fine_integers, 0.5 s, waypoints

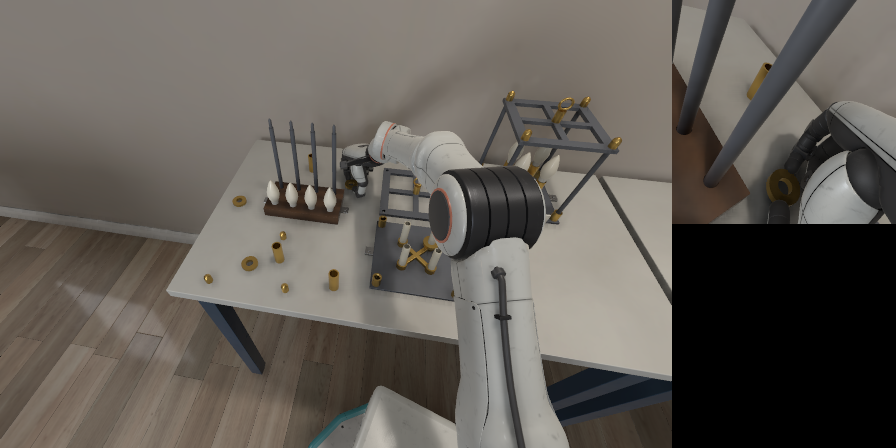R 694 475 817, -1 6 -100, 69 72 4, 20, tips 24 37 154, 24 95 156, 9 61 101, -14 57 89, -30 56 80. Base. Head 27 49. Camera 11 193 1487, 58 29 -76, 45 -89 0
69383,47530,81691,-11559,-28884,-807,1982,2358,3681,15356,2409,9469,15587,912,6117,10059,-1372,5741,8923,-2967,5604,8020,0,0,0,4638,8607

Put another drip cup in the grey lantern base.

68936,46897,83386,-11550,-28900,-843,449,2457,4471,15266,2475,8873,15372,914,6152,9293,-1464,5856,8257,-2977,5779,7496,-1,0,0,4638,8607
